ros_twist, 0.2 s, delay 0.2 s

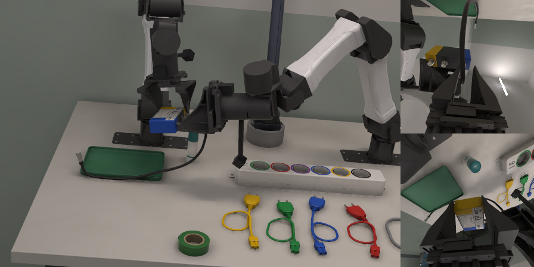R 191 -245 151, 20 15 -97, 23 95 19, 60. L 294 -219 155, -22 -96 -19, 96 -25 11, 28. Camera 1625 -232 762, -91 3 -42, 0 100 8

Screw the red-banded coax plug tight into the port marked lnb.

right_twist: {linear: {x: 0.000, y: 0.000, z: 0.000}, angular: {x: 0.00, y: 0.00, z: 0.00}}
right_gripper: {position: 0.050}
left_twist: {linear: {x: -0.006, y: 0.011, z: -0.002}, angular: {x: 0.48, y: 2.03, z: 0.42}}
left_gripper: {position: 0.028}
